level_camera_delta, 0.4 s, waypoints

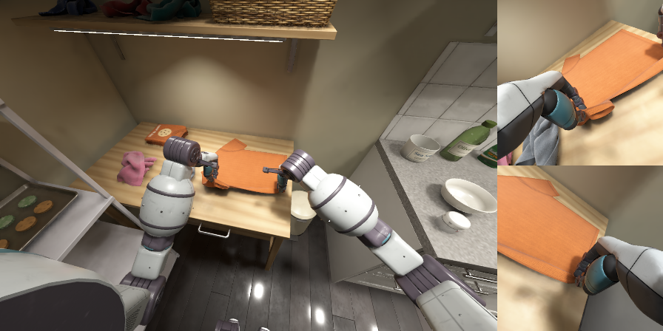R 149 636 433, -4 98 -17, 20 18 96, 0, tips 22 53 151, 31 67 153, 6 67 152. L -165 583 453, -3 99 -12, -21 -13 -97, 0, tips 22 -52 151, 31 -68 154, 6 -65 152. Base. Head 12 48. Camera 1507, 0 74 67, 100 0 0

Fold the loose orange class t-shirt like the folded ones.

R503497514487500503500t503519492i498487494m500495498 L509486543490500502500t502479491i498518492m500504498 B500500500
